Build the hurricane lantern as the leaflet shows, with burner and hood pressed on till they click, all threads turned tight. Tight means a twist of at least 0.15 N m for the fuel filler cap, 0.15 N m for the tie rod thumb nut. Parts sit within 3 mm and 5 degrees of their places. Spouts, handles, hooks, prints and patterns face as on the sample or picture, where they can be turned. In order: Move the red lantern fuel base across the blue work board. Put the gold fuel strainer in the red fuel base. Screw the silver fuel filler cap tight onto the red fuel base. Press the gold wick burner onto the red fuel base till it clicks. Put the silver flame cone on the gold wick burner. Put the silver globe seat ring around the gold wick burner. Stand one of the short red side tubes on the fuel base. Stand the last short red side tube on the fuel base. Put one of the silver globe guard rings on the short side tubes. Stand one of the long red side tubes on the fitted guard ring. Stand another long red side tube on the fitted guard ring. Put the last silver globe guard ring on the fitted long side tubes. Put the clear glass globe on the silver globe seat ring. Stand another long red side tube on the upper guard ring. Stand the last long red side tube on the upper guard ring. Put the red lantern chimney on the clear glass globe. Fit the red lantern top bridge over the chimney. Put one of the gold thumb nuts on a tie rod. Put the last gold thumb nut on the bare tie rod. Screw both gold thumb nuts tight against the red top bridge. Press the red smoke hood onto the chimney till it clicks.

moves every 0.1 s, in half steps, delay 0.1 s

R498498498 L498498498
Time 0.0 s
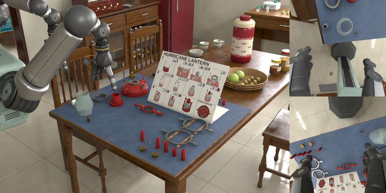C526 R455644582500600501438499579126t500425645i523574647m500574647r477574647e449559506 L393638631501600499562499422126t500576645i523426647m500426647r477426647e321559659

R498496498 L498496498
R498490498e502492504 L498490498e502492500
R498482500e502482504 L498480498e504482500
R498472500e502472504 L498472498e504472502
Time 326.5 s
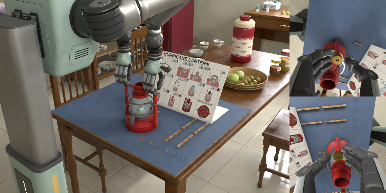C526 R511657590500600500442500419034t500473645i523525647m500525647r477525647e542538540 L477657618501600500533500594034t500527645i523475647m500475647r477475646e416557647

R498500498500386500500e500506502 L500498498500386500500
R498498498500388500500e498502504 L498498498500386500500e502500498
R498498498500386500500e500506502 L496498500500386500500
R498498498500386500500 L498498498500388500500e504494498
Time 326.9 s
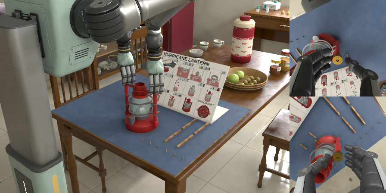C526 R511657590500600501534501406034t500473645i523525647m500525647r477525647e542539539 L477656618501600501441500580034t500527645i523475647m500475647r477475646e416557647

R498500498500386500500e500506502 L498500498500386500500e504496500
R498498498500386500500e504512498 L498498498500386500500e500502500
R498498496500386500500e502508500 L498498498500384500500e500500502
R498498498500388500500 L498498496500388500500
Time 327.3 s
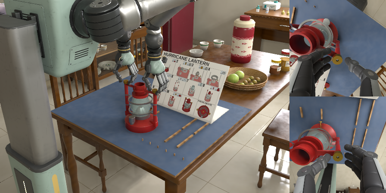C526 R511657590500600500589500455034t500473645i523525647m500525647r477525647e542539539 L477657618500600500402500518034t500527645i523475647m500475647r477475646e416556647

R498498498500386500500 L498498496500386500500e498516500
R498500496500394500500 L498500498500394498500
R498500498502436500500 L498500500500436498500
L498502498500476500500
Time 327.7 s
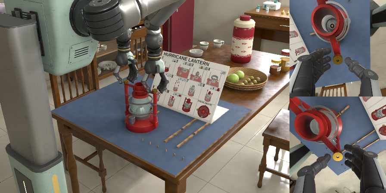C526 R511658589500600500595500532034t500473645i523525647m500525647r477525647e540535541 L477657618501600500418501442034t500527645i523475647m500475647r477475646e415559647

R500498498500496500500
L500498498
hold
Rt500507500i500491500m500493500r500491500
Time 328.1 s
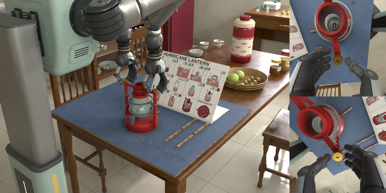C526 R511658589500600501593500537034t500473645i523525647m500525647r477525647e540535541 L477657618501600500421501438034t500527645i523475647m500475647r477475646e415560647

Ri500487501r500488501
Ri500487500r500487500
Ri500489499r500489499
Rm500497499r500493499
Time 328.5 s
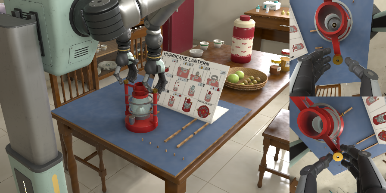C526 R511658589500600501593500536023t500479645i523513647m500519647r477513647e540535541 L477657618501600500421501439034t500527645i523475647m500475647r477475646e415560647

Rt500502501m500496499
Rt500503500i500499500m500495498
Rt500504500m500494498
hold
Rt500504499m500493498
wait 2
Lt500492500i500512501m500507500r500512501
hold
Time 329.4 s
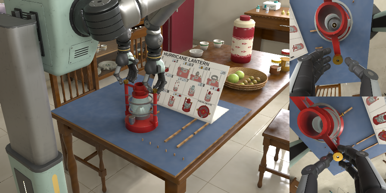C526 R511658589500600501593500536020t500480646i523508647m500518647r477508646e540535541 L477657618501600500421501439034t500527645i523475647m500475647r477475647e415560647

Lt500494500i500513500r500513500
Li500510499r500510499
Lt500498500m500502500
Lt500497500m500504500
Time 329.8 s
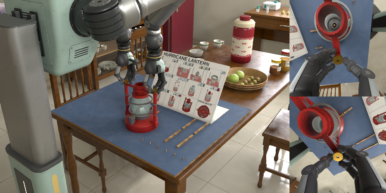C526 R511658589500600501593500536020t500480646i523508647m500518647r477508646e540535541 L477657618501600500421501439022t500521645i523489647m500481647r477489647e415560647

Lt500496500
Lt500495499m500506499
Lm500506498
Lt500495498m500507497
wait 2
R498498500500548500500 L498498498500548500500
R496498500500596500500 L498498498500596500500
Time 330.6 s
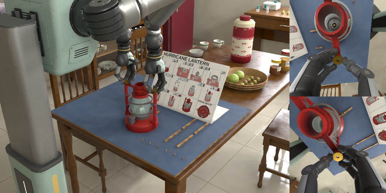C526 R511658589500600501593500536020t500480646i523508647m500518647r477508646e540535541 L477657618501600500421501439020t500520645i523492647m500482647r477492647e415560647

R496500500500612500500 L498498498500612500500e508476498
R498500500500614500500 L498498498500614500500
R498498500500612500500 L498498498500612500500
R498498500500614500500e510526492 L498498498500614500500e512474494
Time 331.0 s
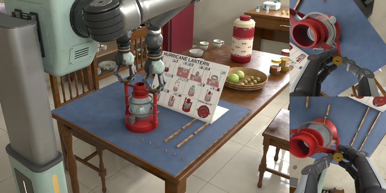C526 R511658590499600500586501450020t500481645i523508647m500519647r477508646e544543538 L477657618501600500403501523020t500519645i523492647m500481647r477492647e416555647

R498498500500614500500 L498500498500614500500
R498498500500612500500 L498500498500612500500
R498500500500614500500 L498498496500614500500e514470492
R498498500500612498500 L498498498500612500500
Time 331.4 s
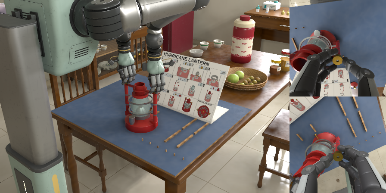C526 R511658590499600500528501404020t500481645i523508647m500519647r477508646e546547536 L477657618501600500446500584020t500519645i523492647m500482647r477492647e418550646

R498498500500612498500 L498500498500614500500
R498500500500612500500e504522494 L498500498500614500500e506492496
R498498500500614500500 L498498498500614500500e518470486
R498498500500612500500 L498498498500612500500
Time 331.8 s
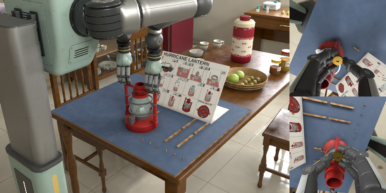C526 R511658590499600501445500416020t500481645i523508647m500519647r477508646e547553534 L477657618501600500529500596020t500520645i523492647m500482646r477492647e420545644

R498500498500614500500 L498500498500614500500t500500499m500500501
R498500496500614500500e502518496 L498500498500612500500e510488492
R498500498500612500500e500500502 L498498498500612500500m500501500e508492494
R498498498500612500500 L498498498500612498500t500498500m500503499e498504502
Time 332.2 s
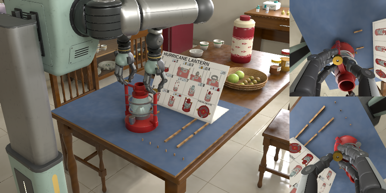C526 R511658590499600501401499488020t500480646i523508647m500518647r477508646e548557533 L477657618500600500592500540022t500520645i523492647m500481647r477492647e424539642

R496498496500612500500e500500500 L498498498500612498500m500504498
R496500496500616500500e498498504 L496498498500614500500t500496501m500506498e504504498
R496498496498614500500e498504502 L498498498500616500500
R496500496500612502500e498500504 L498500498500614500500e500506502
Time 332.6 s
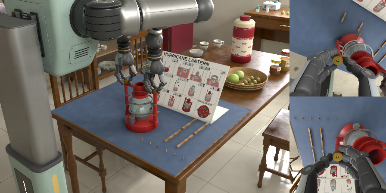C526 R511658590500600501426499568020t500480646i523508647m500518647r477508646e548557533 L477657618500600500590500457022t500521645i523492647m500481647r477492647e424538641

R496500496500614500500 L498498498502612498500
R496498498500614500500e500508500 L498498500500612498500t500499498m500502499e498508502
R496500498500612500500e498498504 L498500500500614500500t500499497m500503499
R496498500500606500500 L498500498500606500500t500498496m500505498
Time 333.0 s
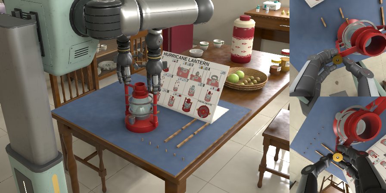C526 R511658589500600501514499599021t500480646i523508647m500518647r477508646e548557533 L477657618501600500515500401022t500520646i523492647m500480647r477492647e424538641

R496498500500566502500e500506500 L498498498500566500500t500498496m500507498
R496500498500524502500t500501499m500499500 Lt500497497m500508498
Rt500502498 Lt500496499m500510497
Rt500503497 Lt500496502m500511497
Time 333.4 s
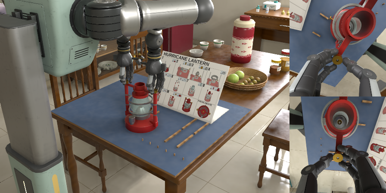C526 R511658589499600501551500586022t500480646i523508647m500519647r477508646e548558533 L477657618500600500475500403022t500520643i523492647m500481647r477492647e425536640

Rt500502498 L500498496m500508498
R500498498t500501500m500499500 Lt500499500m500502500
R500498498500498498500t500499501m500500499 L500498496500498500500t500501498m500499500
Rt500499501i500501500m500501500r500501500 Li500499500r500499500
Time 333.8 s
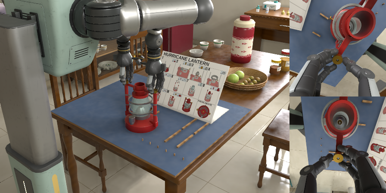C526 R510658589499600501551500586023t500479644i523508647m500520647r477508646e548558533 L476657618500600500475500403022t500520645i523492647m500480647r477492647e425536640

R500498498500490500500t500499501i500502500r500502500 L500500498500494500500t500502498i500498500m500499499r500498500
R500498496500452500500t500498500m500501500 L500498498500480500500t500502499
R502496496500412500500t500497500i500504500m500503500r500504500 L500496498500466500500t500504500i500496500m500497500r500496500
R500496498500390500500t500494500i500509500m500506500r500509500e498476508 L498496500500456500500t500508501i500491500m500494500r500491500
